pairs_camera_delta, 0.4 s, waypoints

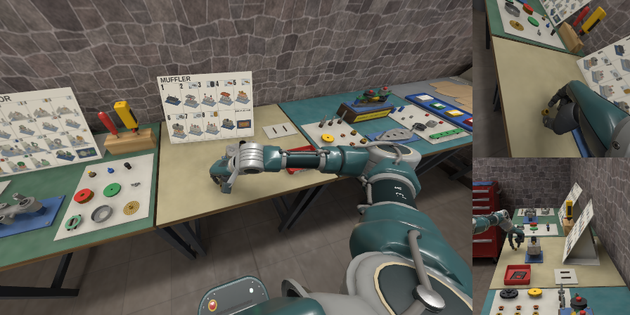R -56 101 604, -1 66 75, -86 -39 34, 11, tips 15 29 124, 16 65 126, 7 43 74, -10 41 66, -21 40 59. Base. Head -16 49. Camera 547, 0 -66 -75

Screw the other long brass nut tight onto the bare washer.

position x=-1 y=+7 z=+7 rotation rx=+0.0 ry=+1.4 rz=+1.5 grip=-1 thumb thumb_x=-1 thumb_y=-1 thumb_z=+0 index index_x=-1 index_y=+0 index_z=+0 middle middle_x=+0 middle_y=+0 middle_z=+0 little little_x=+0 little_y=+0 little_z=+0 | base forward=+0 left=+0 turn_left=+0.0 | head pan=+0.1 tilt=+0.0
